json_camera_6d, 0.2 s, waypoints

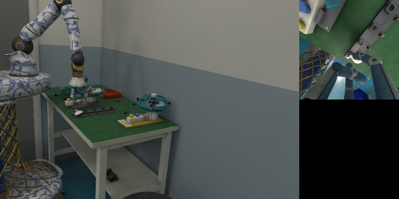R -433 9 1406, -9 96 27, 66 26 -70, 29, tips 0 28 102, 17 9 146, -17 10 147. Base. Camera 509, 9 -96 -27
{"arm": {"position": [-0.433, 0.009, 1.406], "rotation": [0.745, -0.112, 0.658, 0.661, 0.262, -0.704], "gripper": 0.029, "thumb": [0.000, 0.028, 0.102], "index": [0.017, 0.009, 0.146], "middle": [-0.017, 0.010, 0.147]}, "base": [0.000, 0.000, 0.000]}

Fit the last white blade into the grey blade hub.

{"arm": {"position": [-0.441, 0.030, 1.397], "rotation": [0.809, -0.092, 0.581, 0.582, 0.268, -0.768], "gripper": 0.029, "thumb": [0.000, 0.028, 0.102], "index": [0.017, 0.010, 0.146], "middle": [-0.017, 0.010, 0.147]}, "base": [0.000, 0.000, 0.000]}
